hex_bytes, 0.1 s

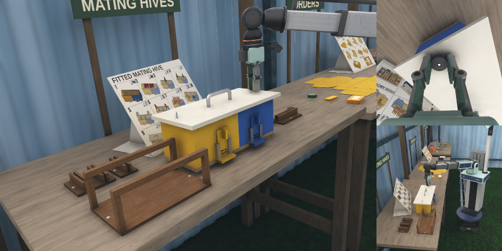R 210 232 1088, 0 100 0, 24 0 -97, 27. Camera 408, -3 31 95, 100 10 0

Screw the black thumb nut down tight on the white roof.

8008008007F87F7ADCFFF
